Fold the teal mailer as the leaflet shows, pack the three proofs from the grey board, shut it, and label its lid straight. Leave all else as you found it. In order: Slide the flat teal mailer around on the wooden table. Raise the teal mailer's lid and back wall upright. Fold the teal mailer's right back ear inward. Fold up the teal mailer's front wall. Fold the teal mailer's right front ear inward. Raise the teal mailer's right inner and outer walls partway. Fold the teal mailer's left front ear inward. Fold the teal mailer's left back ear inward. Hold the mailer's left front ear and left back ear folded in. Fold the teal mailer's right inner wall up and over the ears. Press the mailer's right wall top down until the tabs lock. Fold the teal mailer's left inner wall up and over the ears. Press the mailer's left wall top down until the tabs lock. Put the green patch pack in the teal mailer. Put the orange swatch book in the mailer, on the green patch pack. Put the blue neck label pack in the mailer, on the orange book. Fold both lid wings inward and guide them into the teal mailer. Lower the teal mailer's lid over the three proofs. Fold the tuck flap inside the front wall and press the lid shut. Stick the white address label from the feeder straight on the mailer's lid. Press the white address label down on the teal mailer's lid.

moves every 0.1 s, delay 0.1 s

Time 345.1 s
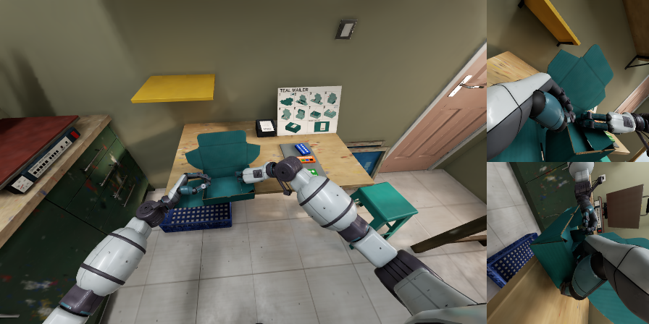C547 R506659375485575564402497482044t522534653i528604654m504593655e612635266 L456652359597518519515523404000t528449651i530426654m507430653e380639216 E496547

R506516506t500503500i502499500m502498499
R507516505498500496500t500503500i502499501m502498500
Ri502499501m502499500
R506515505498500497500t499502500m502499500
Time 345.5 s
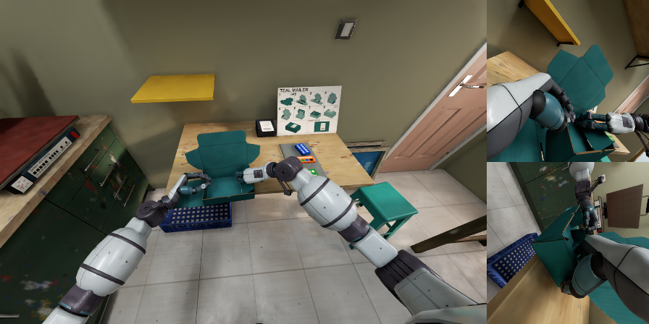C547 R506660375485575564402496481045t522538653i528608654m504597655e613635266 L456652359597518519515523404000t528449651i530426654m507430653e379639216 E496547

R506515505t499502500i502499500m502498499
R506514505498500497500t500502500i502499500m502499499
R506513504498500497500t500502500m502499500
R506512504498499498500t500502500m502499500
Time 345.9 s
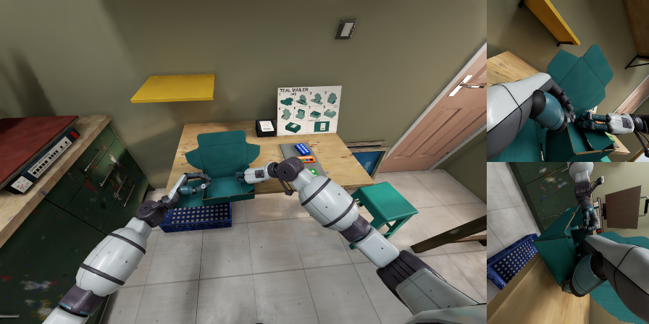C547 R507660375484575564402495481047t521540653i528613654m504601655e613635265 L456652359597518519515523404000t528449651i530426654m507430653e379639216 E496547

R505511504498499498500t500502500i502496501m501499500
R505510504498498498500t500502500i502496501m501499500
R505509503498498498500t500502500i502496501m501499500
R504508503498498499500t500502500i502496501m501499500
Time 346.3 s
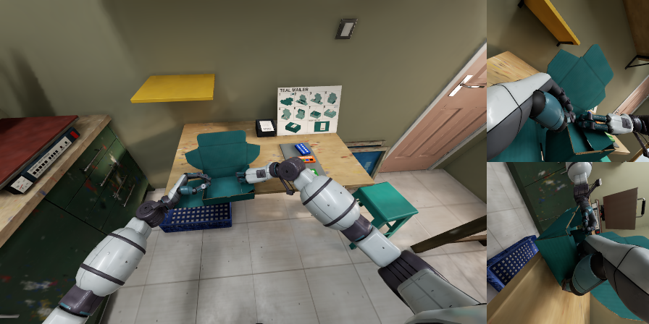C547 R508661375481576563403492479048t522542653i528616654m505605655e614634265 L456652359597518519515523404001t528449651i530426654m507430653e379639216 E496547

R504507503499498499500t500502500i502496501m501499500
R504506503499498500500t500502500i502496501
R504505502i502497501m501499500
R504504502498498500500t500502500
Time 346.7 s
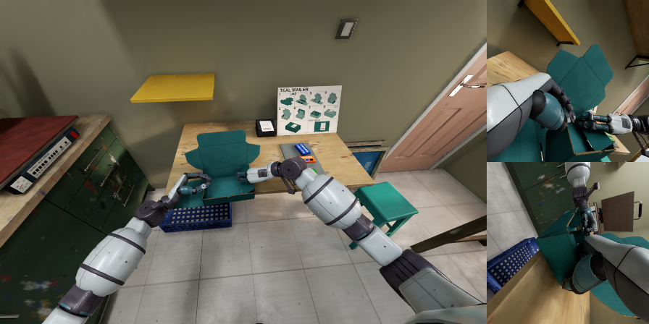C547 R508661375477575562403490476047t522545653i528617654m505606655e615633265 L456651359596518519515523404001t528449651i530426654m507430653e379639215 E496547

R503504502498498501500m501499500
R503503502499498501500t499502500i502497501
R503502502499498501500t499502500i501497501m500499500
Ri501498501
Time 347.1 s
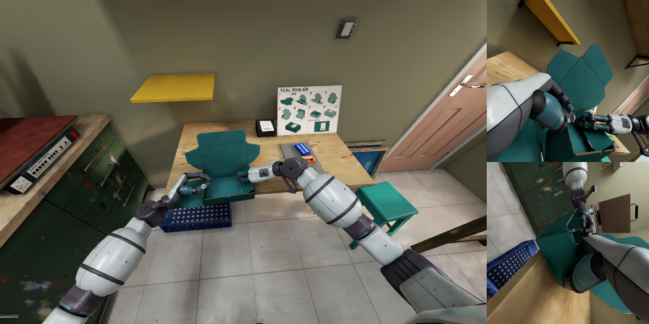C547 R508661375474576560404487475045t522547653i529618654m506607655e615633265 L456651359596518519515523404002t528450651i530426654m507430653e379639215 E496547

R503503502499499500500t500502500
R502503502499499500500t500502500i501499501
Rt500502500i501499500m500499499
Rt500503500i501499500
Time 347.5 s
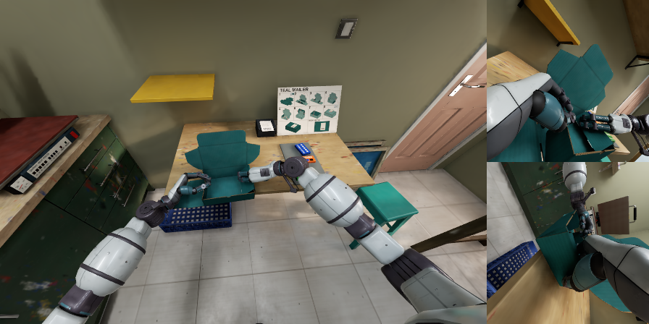C547 R509660375472576559405486473044t521549653i529620655m505607655e616633265 L456651359596518519515523404002t528450651i530426654m507430653e379639215 E496547

Rt501504498i500495501m500497500
Rt502516493i500486502m501493499
Rt504527487i500477502m501488499
Rt504529485i500475501m501487498
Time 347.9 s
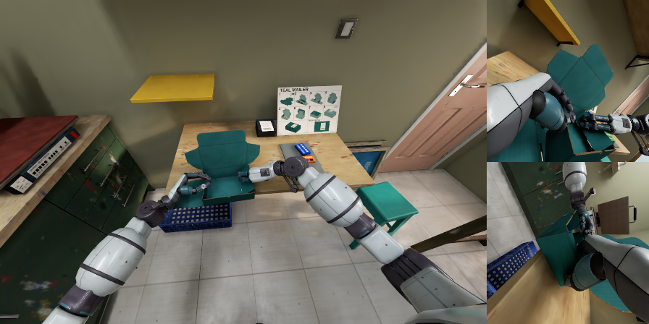C547 R509661375472576559405486473036t522554652i529616655m506605654e615633266 L456651359596518519515523404002t528450651i530426654m507430653e379639215 E496547

Rm500489498
hold
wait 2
R500501501500500500500t504525487
hold
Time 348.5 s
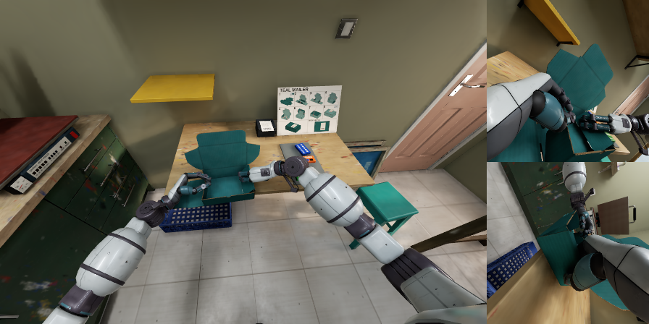C547 R509661376472576559405486473031t522557651i530614656m506603654e615633266 L456651359596518519515523404002t528450651i530426654m507430653e379639215 E496547

R501501501499499501500
hold
hold
R500501502
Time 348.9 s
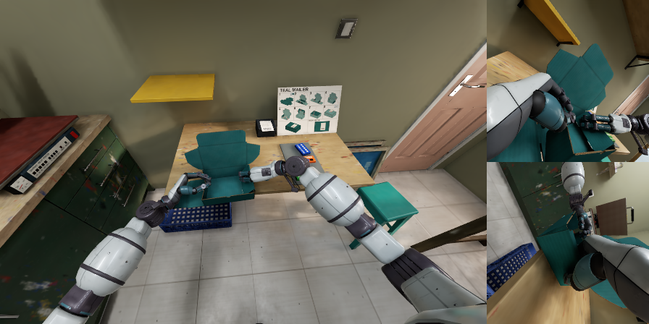C547 R509661375470576558405484472031t522557650i529614656m506603654e616632265 L456651359597518519515523404002t528450651i530426654m507430653e379639215 E496547

hold
Rt503523488m500489498
hold
R500501501500500500500
hold
R500501502499499500500
R501501502499499501500
hold
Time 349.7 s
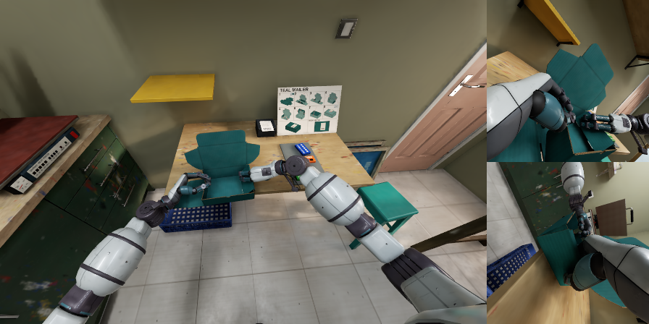C547 R509660376469576558406483471030t523557650i529613656m505602654e616632266 L456651359596518519515523404002t528450651i530426654m507430653e379639215 E496547

Rt502522489i500480500
R501500501500499500500
hold
hold
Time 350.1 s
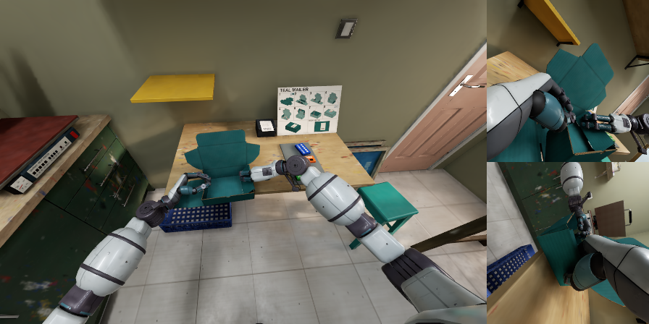C547 R510660376468575557406483470030t523558650i529613656m505602654e616632266 L456651359597518519515523404002t528450651i530426654m507430653e379639215 E496547

R500501502499500500500
Rt502521490
hold
R501501501
R501501501500499501500
R501501502
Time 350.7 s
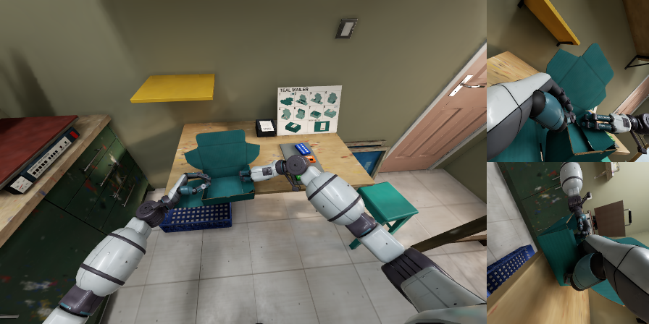C547 R510660376467575557406482470029t523558650i529613656m505602654e616632266 L456651359596518519515523404002t528450651i530426654m507430653e379639215 E496547

R501500502
R501500502499499500500
R501500502499499501500t501520490m501489498
hold
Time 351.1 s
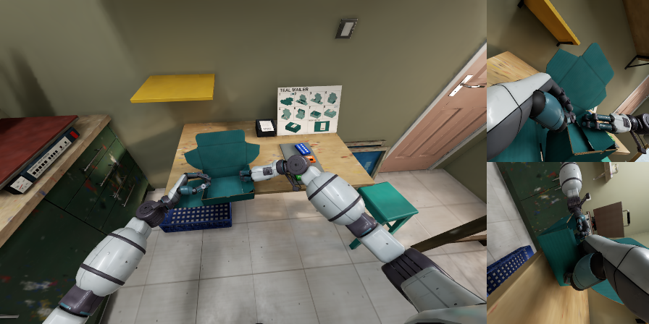C547 R510660376466575557407481469029t523558650i529613656m505602654e616632266 L456651359596518519515523404002t528450651i530426654m507430653e379639215 E496547

hold
R498500500500501498500t500515493i500486500m501492498
R495498499500503496500t500505498i500495500m500497499
R493497499500504495500t500501500i500501500m500501500
